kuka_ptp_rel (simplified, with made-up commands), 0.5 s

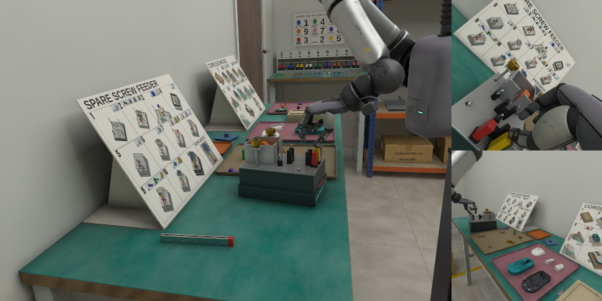R joints 137 2 63 130 -95 -90 150, 376 21 127, 27 -13 -96, 82 -49 29, 7, tips 12 26 104, 13 54 105, 6 36 62, -8 34 55. Torso joints 690. Base. Camera 614 802 369, -6 -95 -30, -99 8 -6

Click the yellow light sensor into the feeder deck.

PTP_REL {A1 0.22, A2 0.11, A3 0.18, A4 -0.08, A5 0.24, A6 -0.03, A7 -0.28}
GRIP(7.6)
SET_thumb({thumb_x 0.8, thumb_y 2.3, thumb_z 0.2})
